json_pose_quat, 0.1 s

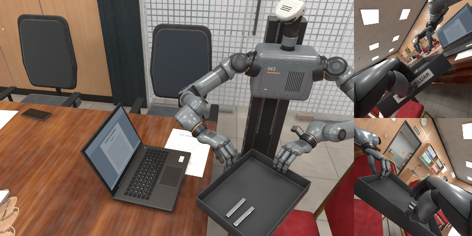R 625 -247 159, 26 43 -86, 49 71 51, 38, tips 17 20 123, 26 74 124, 6 74 125, -15 75 121. L 565 -43 104, 42 -42 -80, -58 55 -59, 1, tips 17 -43 122, 25 -62 123, 6 -58 124, -14 -59 120. Camera 1390 -298 874, -81 -15 -57, -17 98 0
{"right": {"position": [0.625, -0.247, 0.159], "rotation": [0.063, 0.283, 0.923, 0.255], "gripper": 0.038, "thumb": [0.017, 0.020, 0.123], "index": [0.026, 0.074, 0.124], "middle": [0.006, 0.074, 0.125], "ring": [-0.015, 0.075, 0.121]}, "left": {"position": [0.565, -0.043, 0.104], "rotation": [0.119, -0.374, 0.873, -0.289], "gripper": 0.001, "thumb": [0.017, -0.043, 0.122], "index": [0.025, -0.062, 0.123], "middle": [0.006, -0.058, 0.124], "ring": [-0.014, -0.059, 0.120]}}

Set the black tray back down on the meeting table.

{"right": {"position": [0.629, -0.246, 0.152], "rotation": [0.067, 0.282, 0.925, 0.247], "middle": [0.006, 0.074, 0.124]}, "left": {"position": [0.565, -0.043, 0.106], "rotation": [0.125, -0.372, 0.870, -0.299], "gripper": 0.000, "thumb": [0.022, -0.072, 0.107], "index": [0.024, -0.045, 0.117], "middle": [0.006, -0.045, 0.116], "ring": [-0.014, -0.054, 0.118]}}
